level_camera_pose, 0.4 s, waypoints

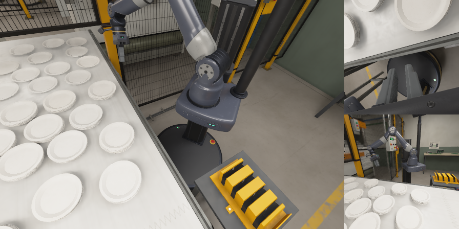R -234 487 797, 6 89 -44, -46 42 78, 16. Camera 1438, 6 75 65, 100 -8 0
R441622449506589456454542578016

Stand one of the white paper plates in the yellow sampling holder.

R433636455494575434489565575016
